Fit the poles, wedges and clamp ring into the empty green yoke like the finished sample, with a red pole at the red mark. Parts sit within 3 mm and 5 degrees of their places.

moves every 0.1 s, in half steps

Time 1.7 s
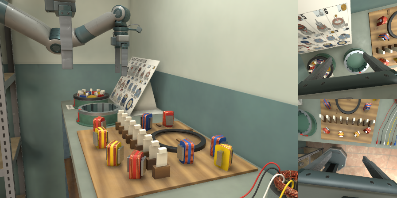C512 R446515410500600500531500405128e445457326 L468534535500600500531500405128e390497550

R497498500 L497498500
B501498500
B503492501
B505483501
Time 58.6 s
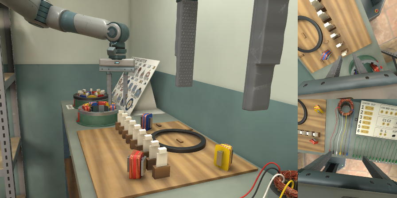C512 R518515323500600500536500407128e521457239 L471557475500600501400500499044e393472502

L537500341498516499500
L537500341498516499500e603544466
L537500341498516499500e611540457
L539500343499516502500
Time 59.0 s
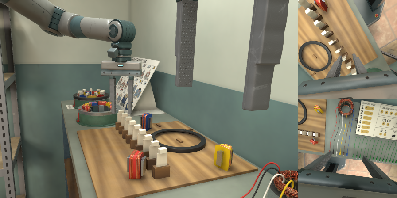C512 R518515323500600500536500407128e521457239 L478557448500600501400500509044e410479497

L539500343499516502500
L539500343500516500500
L537498341498516499500
L537500341498514499500
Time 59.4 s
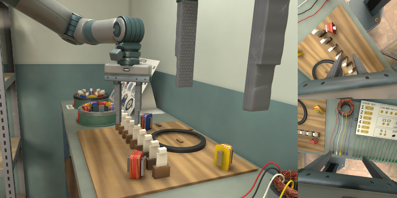C512 R518515323500600500536500407128e521457239 L485558420500600501402500518044e431487485

L537502344498514499500
L533504356500512500500
L528508380500510500500
L518506415
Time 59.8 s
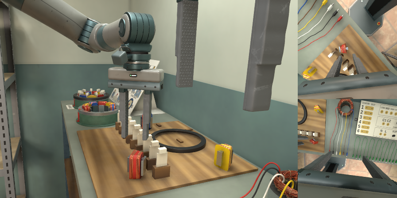C512 R518515323500600500536500407128e521457239 L492558395500600501403500526044e449493468

L509504456
hold
hold
hold
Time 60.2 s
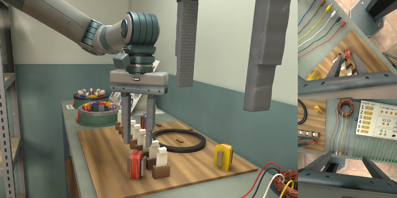C512 R518515323500600500536500407128e521457238 L493559389500600500404500527044e453495464

hold
hold
hold
L496500505
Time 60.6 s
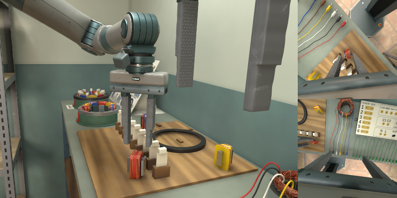C512 R518515323500600500536500407128e521457238 L493559389500600500404500527044e453495464

hold
hold
hold
hold
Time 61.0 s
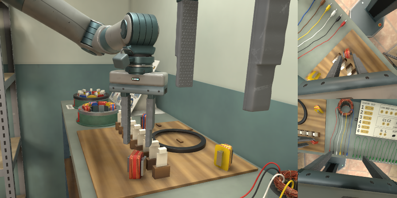C512 R518515323500600500536500407128e521457238 L493559390500600500404500527044e452495464

L497516500500498500500
L497532498500496500500
L497542498
L498538499
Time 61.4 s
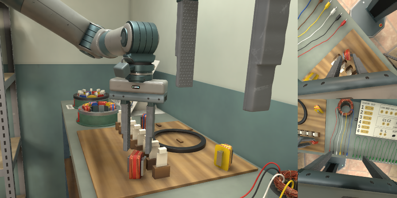C512 R518515323500600500536500407128e521457238 L493565389500600500403500525044e452497463

L497526500
L497514500501500498460
L497504500500500497460
L497502500498500499469
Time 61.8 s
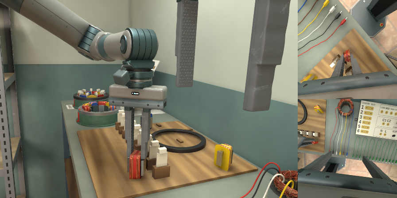C512 R518515323500600500536500407128e521457238 L493567389500600500403500525024e451499463

hold
L497498500500500500500
L497484500
L496462502
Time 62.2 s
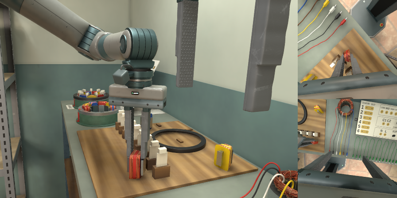C512 R518515323500600500536500407128e521457238 L493567389500600500403500525024e451499463

L496428512500494500500
L492402527500486500500
L483390548500474500500
L476396570500462500500
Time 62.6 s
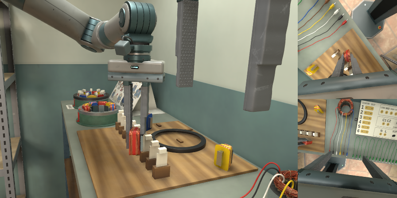C512 R518515323500600500536500407128e521457238 L491551395500600500401500515024e451492467

L468428600500442500500
L463462623500424500500
L459488635500412500500
L459496635500408500500e389484578
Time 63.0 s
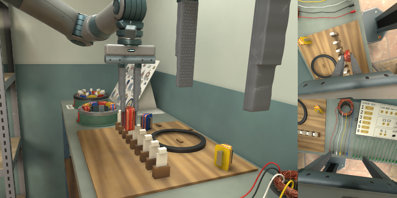C512 R518515323500600500536500407128e521457238 L485544415500600500405500470024e437487481

L459498628500408500500e390480569
L463496623500408500500
L462496620502408501500
L464496619502408501500
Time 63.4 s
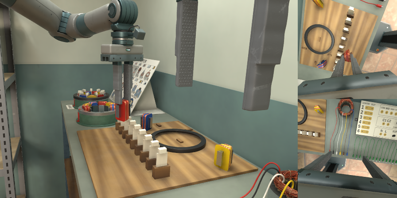C512 R518515323500600500536500407128e521457238 L480544434501600500430500429024e418484493

L463496616502408501500
L463496616500408500500
L463496616500408500500
L464496619500408500500
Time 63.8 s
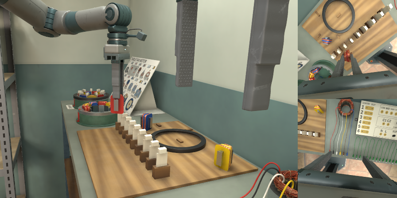C512 R518515323500600500536500407128e521457238 L473544458500600500486500401024e401480499

L464496619502408501500
L462496620503406500500
L463498623503406500500
L461500629501408498500
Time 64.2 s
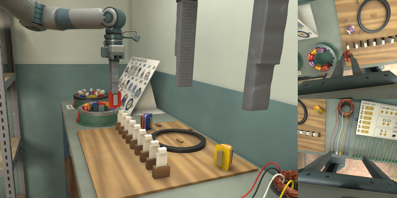C512 R518515323500600500536500407128e521457238 L467545476500600500535500406024e386474502

L458510632500410500500
L458522632500416500500
L463526616502430501500
L472522592503448500500e480484502
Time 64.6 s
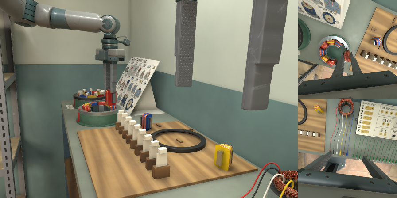C512 R518515323500600500536500407128e521457238 L460549501500600499579500439024e376470503

L484510553503470500500e493488502
Le502496501
hold
hold
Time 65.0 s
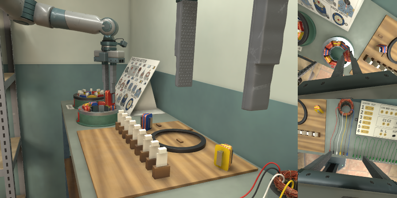C512 R518515323500600500536500407128e521457238 L459550506500600500585500447024e375468503

hold
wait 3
L499494494
hold
hold
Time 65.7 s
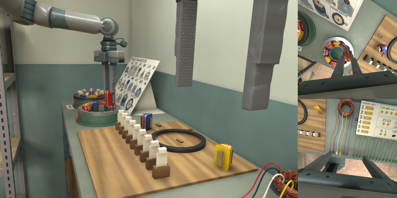C512 R518515323500600500536500407128e521457239 L459550506500600500584500446024e375468503

hold
L500512497498500499500
L500530497497498498500
L498542499
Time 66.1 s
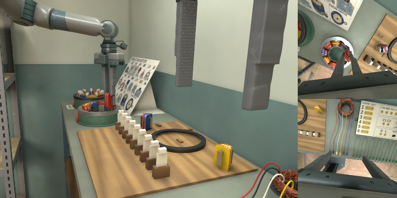C512 R518515323500600500536500407128e521457239 L459554506501600499585499447024e375469503

L498542499
L497544498500500500500
L498546496
L498546496
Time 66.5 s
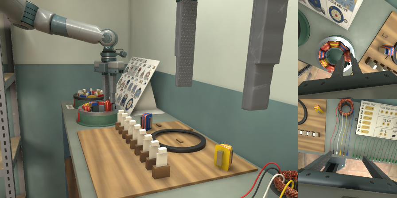C512 R518515323500600500536500407128e521457239 L459562506501600498585499447024e376473502

L500542497
L498530499
L500518497
hold
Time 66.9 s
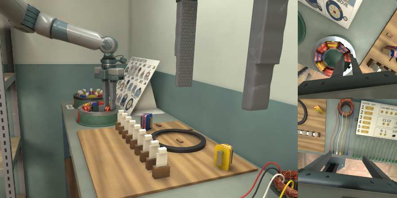C512 R518515323500600500536500407128e521457239 L459568506500600499585499447024e377476501

hold
hold
L498500499500500500513
hold
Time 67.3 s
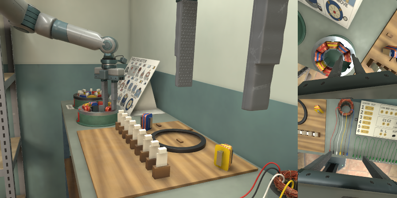C512 R518515323500600500536500407128e521457239 L459568506500600499585499447037e377476501

hold
hold
L498494496
L498476496
L503456492500502500500
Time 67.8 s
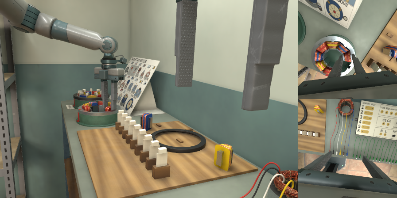C512 R518515323500600500536500407128e521457239 L459568506500600499585499447037e377476501

L524442473500512500500
L548442444500524500507
L573456415500536500500
L591472396500546500500
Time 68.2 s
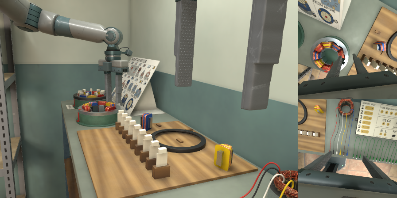C512 R518515323500600500536500407128e521457239 L466559498500600499578499437044e382476501

L600486388500554500500e607538482
L604494386501560498500
L602498384501564498500
L602500382501566498500
